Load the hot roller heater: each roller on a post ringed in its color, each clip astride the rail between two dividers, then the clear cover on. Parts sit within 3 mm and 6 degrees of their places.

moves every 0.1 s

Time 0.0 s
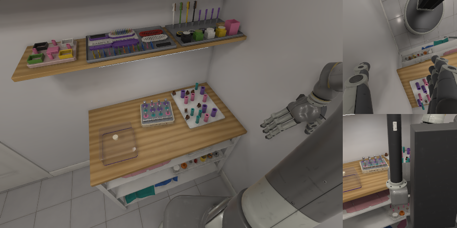C549 R625638349500600500400500502152t500408676i530590678m500590678r470590678e567528280

hold
Ri500503499r500503499
Ri500513494r500513494
Ri500520490r500520490
Ri500528483r500528483
Ri500521485r500521485
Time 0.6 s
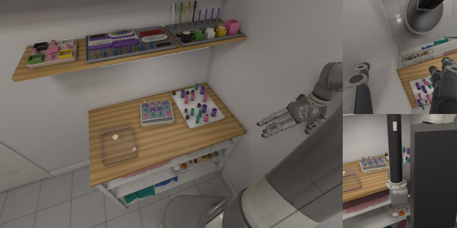C549 R625638349500600500400500502152t500408676i530611668m500590678r470611668e567528280

Ri500511491r500511491
Ri500505496r500505496
hold
Rt500501500i500507494m500499500r500507494
R493500501t500509500m500491500
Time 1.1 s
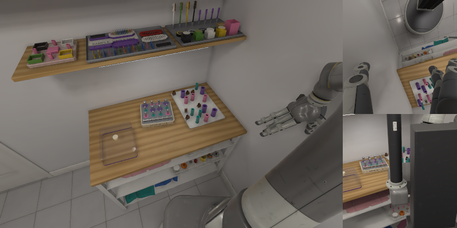C549 R625638349500600500400500503152t500408676i530623659m500589678r470623659e567528280

R482501503501500500500t500512500m500488500
R468502505t500511499m500489499
R456503507502501500500t500509499m500490499
R450504508502501500500t500507500m500489500
R449504508502501500500t500507500m500488500
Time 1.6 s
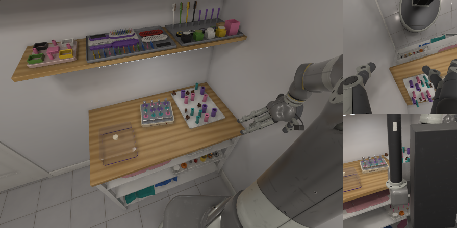C549 R607639352500600503400500504125t500423676i530625657m500572678r470625657e558525277

R449504508503501500500t500507500m500488500
R449504508t500507500m500488500
R449504508502501501500t500508500m500488500
R449504509503501501500t500508500m500488500
R448504508t500509500m500488500
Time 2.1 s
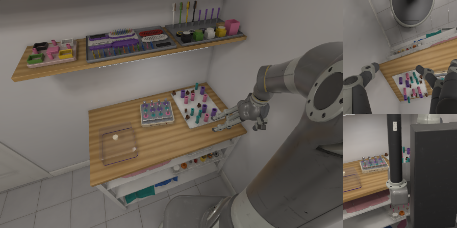C549 R575642357501600508400501506094t500434676i530625657m500551678r470625657e546522273

R448503507502500500500t500509500m500488500
R449504508503501500500t500510499m500488500
R449504509503501501500t500510500m500488500
R449504508502501501500t500510500m500495500
R449504508502501501500t500510500m500495500
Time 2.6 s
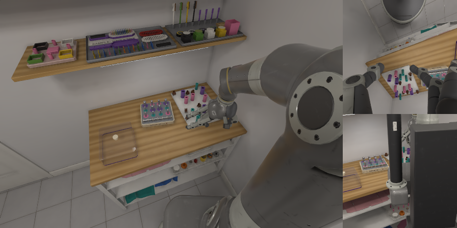C549 R547644362502599512400501508066t500447676i530625657m500537678r470625657e540522271

R449504508503500501500t500511500m500496500
R449504508503500500500t500512500
R449504508503501500500t500512500m500498500
R449504509t500503499m500494499
R449504509502500501500t500512497i500497503m500480494r500497503
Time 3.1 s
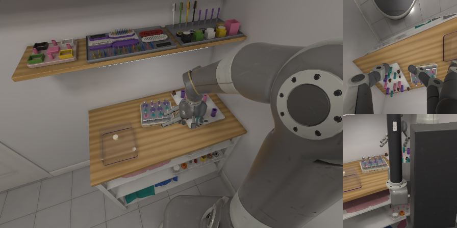C549 R518646366502599516400501510046t500461676i530625657m500530678r470625657e539522276

R449504509503500501500t500503499i500499500m500497499r500499500
R449504508503501501500t500512498i500497502m500491497r500497502e501505523
R448504508503501500500t500500501i500502498m500512503r500502498
R449504508503501500500
R449504508
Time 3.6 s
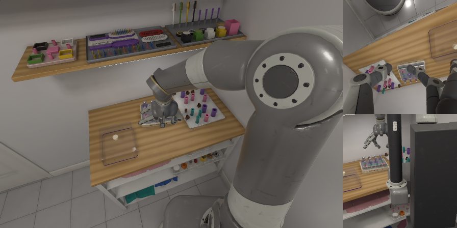C549 R490649371503598521401501512040t500467675i530624657m500530677r470624657e538526290

R449504508503500501500
R449504508503501501500
R452504507503501500500
R456504507
R466503506502500500500
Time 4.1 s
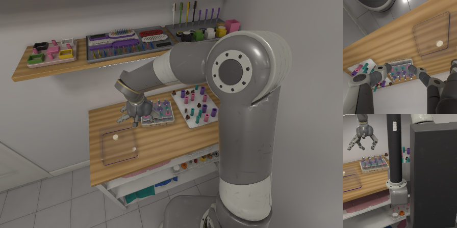C549 R465651375504597524401501513043t500466675i530625657m500533678r470625657e528533305

R478501504
R488500501
R496500500501500501500
hold
hold
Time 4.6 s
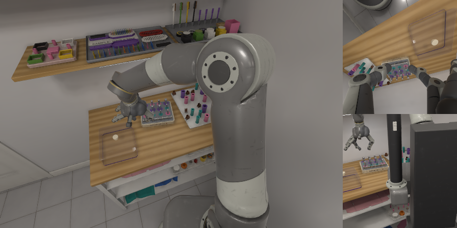C549 R459651376503597526401500514044t500466675i530625657m500533678r470625657e525535307

R500500500
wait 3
R500502500
R500507500e502508501
R500514500e502516501
R501520500e501520500
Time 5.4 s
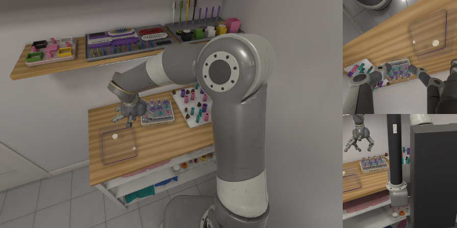C549 R458652376503597526401500513044t500466675i530625657m500533678r470625657e525535308

R500524500e499521501
R500524500e499522502
R500523500e500521501
R501521500e500520500
R500519500e500520499
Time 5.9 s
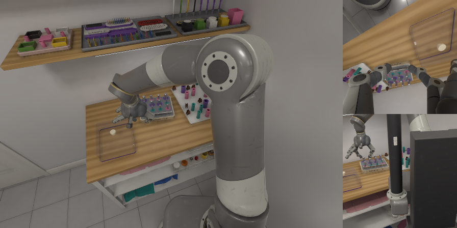C549 R459653376503597526401500513044t500466675i530625657m500533678r470625657e525535308

R500518500e500520499
R500519500e500520500
R500520500e500520500
R500520500e500520500
R500519500e500520500
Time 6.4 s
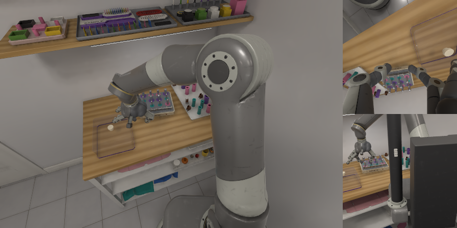C549 R459653376503597526401500513044t500466675i530625657m500533678r470625657e525536308

R500516500e501519498
R500510500e501515497
hold
hold
R501501500
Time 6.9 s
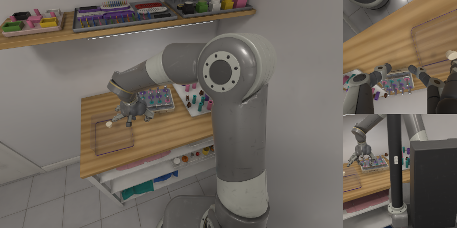C549 R458651376503597526401500513044t500466675i530625657m500533678r470625657e525535307

hold
hold
B500500499
B500500494
B500500484
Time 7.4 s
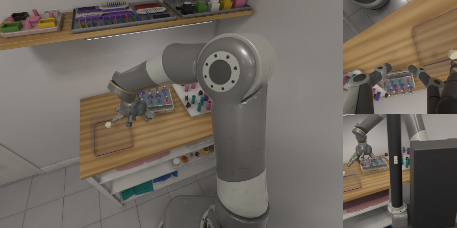C549 R459651376503597526401500513044t500466675i530625657m500533678r470625657e525535308

B500500474
B500500465
R501500500 B500500456
B500500448
R501500501 B500500441
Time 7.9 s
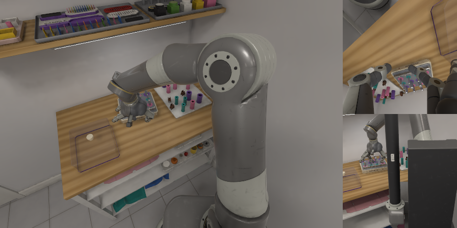C549 R459651376503597526401500513044t500466675i530625657m500533678r470625657e524535307

R501500501 B500500435
B500500430
B500500426
B500500424
B500500422
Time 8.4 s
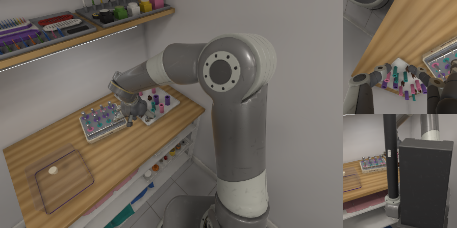C549 R459651376503597526401500513044t500466675i530625657m500533678r470625657e523535307

R501500500 B500500421
R501500500 B500500422
B500500424
B500500427
B500500431
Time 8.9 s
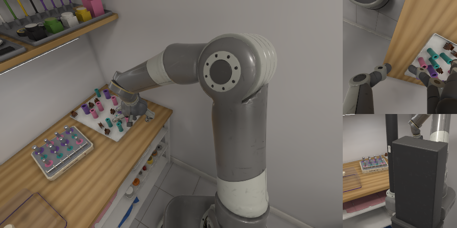C549 R459652376503597525401500513044t500466675i530625657m500533678r470625657e524535307

B500500437
B500500444
R499500499 B500500452
B500500460
B500500468
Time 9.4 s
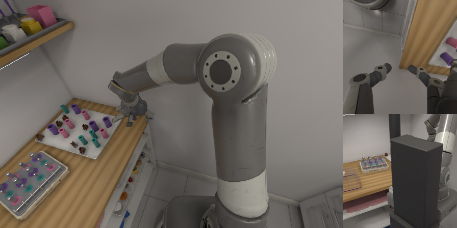C549 R459652376503597525401500513044t500466675i530625657m500533678r470625657e525535308

B500500477
R499500499 B500500487
B501500498
B504500508
B510500520
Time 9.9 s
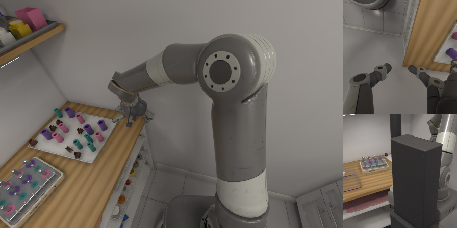C549 R459651376503597526401500513044t500466675i530625657m500533678r470625657e525535307

B517500531
R499500500 B522501542
R499500500 B527501551
R498500499 B531502558
B535502565
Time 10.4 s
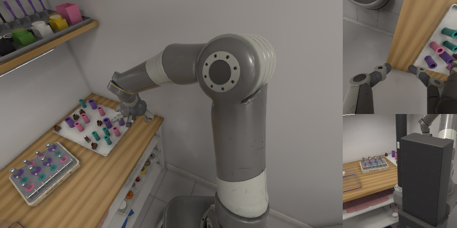C549 R458652376503597526401500513044t500466675i530625657m500533678r470625657e526535306

B539502570
B541503574
R500500500500499500500 B541503577
B541503576
B541503575
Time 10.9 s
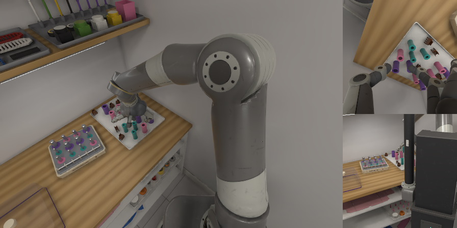C549 R458652376503597526401500513044t500466675i530625657m500533678r470625657e525535308

B540503573
B538503568
B534502562
B530502554
B525502547
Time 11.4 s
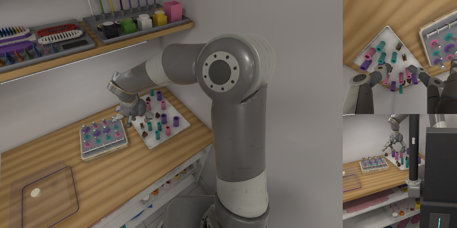C549 R458652376503597526401500513044t500466675i530625657m500533678r470625657e526535306

R500499500 B520501537
R501499500 B515501525
B509501515
R502500500500501500500
hold
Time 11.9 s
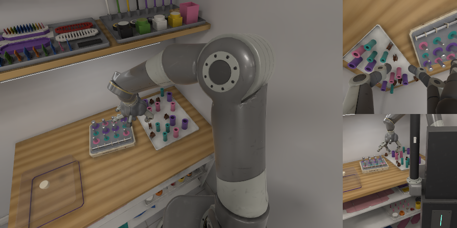C549 R459652376504597526401500513044t500466675i530625657m500533678r470625657e525535307

hold
hold
R504502502502503500500t500501500m500499500 B500500500
R509504503504506500500t500502500m500496499
R514507506505509500500t500512497i500495504m500481495r500495504
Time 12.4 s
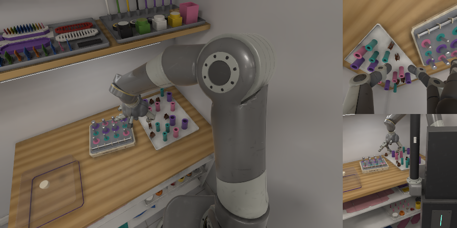C549 R461652377505596528402500518042t500466675i530625657m500532678r470625657e525534307

R517509508507512500500t500501500i500500501m500497500r500500501
R519510508508513500500t500512497i500496503m500484495r500496503
R519510508508514499500t500498502i500503498m500507503r500503498
R520511509508514499500
R519513508508513498500
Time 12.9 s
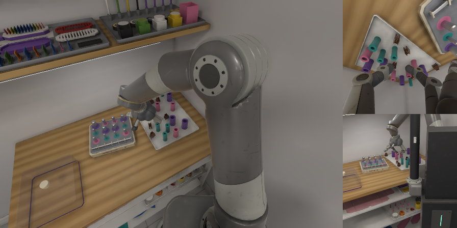C549 R472659382515591540410496544031t500471676i530625657m500526678r470625657e521534305

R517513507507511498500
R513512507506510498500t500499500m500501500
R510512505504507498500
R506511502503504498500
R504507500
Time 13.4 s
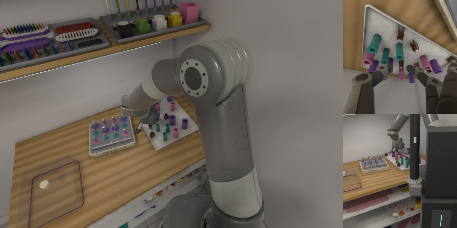C549 R478665385524587544417494556034t500470676i530624657m500528678r470624657e516537308

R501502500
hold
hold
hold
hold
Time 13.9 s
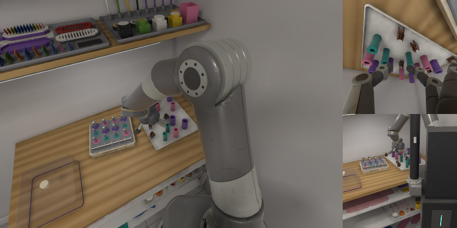C549 R478665385524586545417494556035t500470676i530624657m500528678r470624657e516537308

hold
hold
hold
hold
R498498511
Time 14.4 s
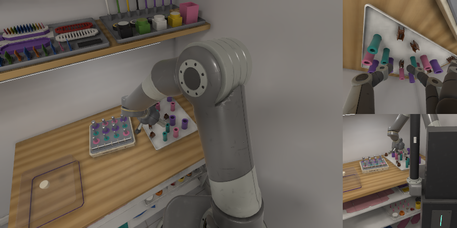C549 R478665386524586545417494556035t500470676i530624657m500528678r470624657e516537308

R497497523
R496499533
R495500537
R495501530
R497502520
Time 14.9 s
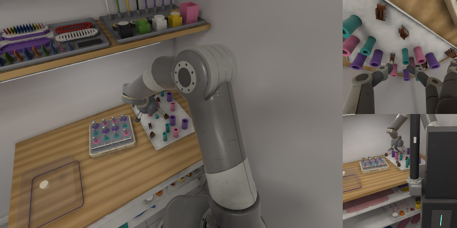C549 R476665402524586544417495556035t500470676i530624657m500528678r470624657e514543316

R498502509
hold
R500500500
hold
hold
hold
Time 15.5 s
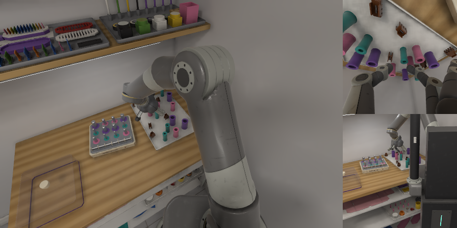C549 R476666404524586544417494556035t500470676i530624657m500528678r470624657e514545318

R501499501499493503500
R501499503497485505500
R503499506496478506500
R503500508495473507500
R503500508493472507500
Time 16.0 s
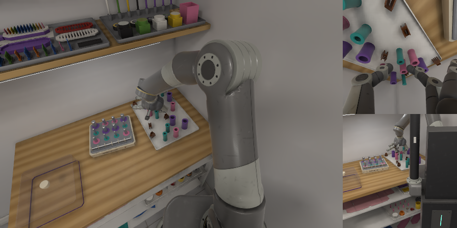C549 R476666406503590544405490528035t500470676i530624657m500528678r470624657e526542318

R503499508493474507500
R502499509493475506500
R502500509493474505500
R502500509493475505500
R501501508494481505500
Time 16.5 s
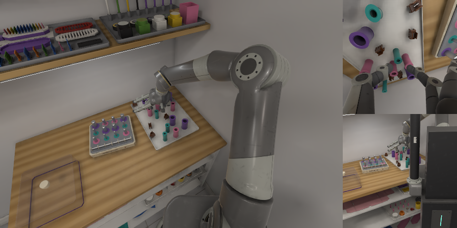C549 R476666410476594524404481479035t500470676i530624657m500528678r470624657e550551329

R500501506495488503500e517518513
R499501502497494501500
R499500500499498501500
hold
R501500500
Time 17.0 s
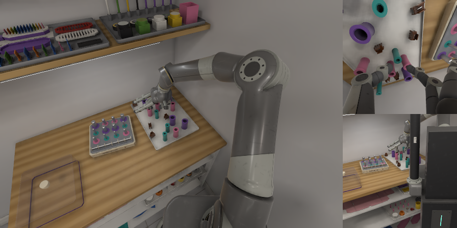C549 R476666411472594519407478471035t500470676i530624657m500528678r470624657e554556332

hold
hold
R500508500
R500516499
R500520499
R500518499t500504500m500496500
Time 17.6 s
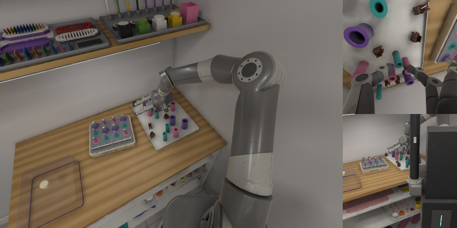C549 R476672411472594519407478472035t500470676i530624657m500528678r470624657e554558334

R500514499t500505500m500495500
R500509500t500505500m500495500
R501504500t500505500m500495500
Rt500505500m500495500
R500501500t500505500m500499500
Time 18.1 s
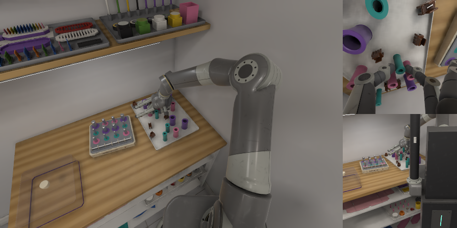C549 R476676411472594519407478472024t500475676i530624657m500522678r470624657e554560336

R499499500t500502499i500499500m500496498r500499500
R498489499i500497503m500495498r500497503
R494478497500501500500t500503499i500496504m500493498r500496504
R484469492500504500500i500497502r500497502
R471466488500507499500i500497502m500495499r500497502
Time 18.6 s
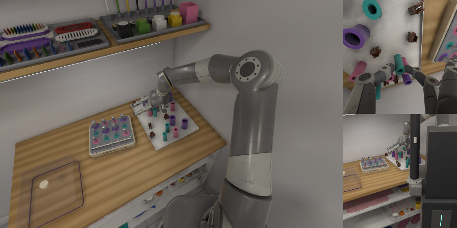C549 R474670410472594519406478473021t500476676i530620662m500521678r470620662e551555332

R461471483500509499500
R455479481500510500500
R453486480500511500500
R452489479500512500500
R451491478500512500500
